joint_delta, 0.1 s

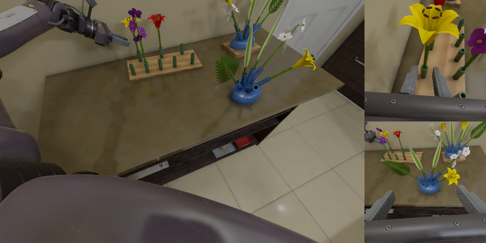R joints -17 87 71 118 -75 34 -86, 435 -287 360, 61 61 -50, 71 -71 0, 110. L joints 108 61 -121 53 -31 54 -113, 676 454 123, 57 -59 -57, -72 -69 0, 26. Torso joints 598. Base. Camera 122 21 476, 53 16 -83, 29 -96 0

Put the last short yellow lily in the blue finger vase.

L476486514493516491511500 B500500500
